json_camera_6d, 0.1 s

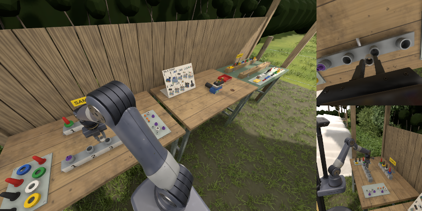R -358 201 664, 1 74 67, 84 -37 40, 28. Base. Camera 1578, 0 -74 -67
{"arm": {"position": [-0.358, 0.201, 0.664], "rotation": [-0.544, -0.560, 0.625, 0.839, -0.369, 0.399], "gripper": 0.028}, "base": [0.000, 0.000, 0.000]}

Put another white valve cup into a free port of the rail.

{"arm": {"position": [-0.398, 0.221, 0.649], "rotation": [-0.544, -0.560, 0.625, 0.839, -0.366, 0.403], "gripper": 0.019}, "base": [0.000, 0.000, 0.000]}
